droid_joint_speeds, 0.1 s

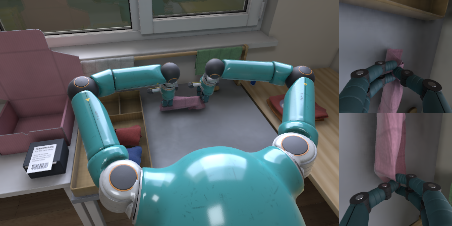R joints 125 67 -74 113 74 -85 76, 593 -137 75, 47 -2 -88, 88 -1 47, 0, tips 0 -3 142, 12 6 144, -12 5 144. L joints 136 52 -84 104 -103 82 84, 592 34 77, 47 0 -88, 88 0 47, 0, tips 0 4 142, 12 -5 144, -12 -6 145. Torso joints 263. Base. Camera -224 179 721, 74 -15 -65, -20 -98 0

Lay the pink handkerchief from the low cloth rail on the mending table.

[-0.06, 0.05, -0.01, 0.16, -0.05, 0.01, 0.10, 1.00, 0.000, 0.000, 0.000, 0.000, 0.000, 0.000, 0.000, 0.000, 0.000, -0.06, 0.02, -0.02, 0.15, -0.08, -0.01, 0.14, 1.00, 0.000, 0.000, 0.000, 0.000, 0.000, 0.000, 0.000, 0.000, 0.000, 0.000, 0.000, 0.000, 0.00]
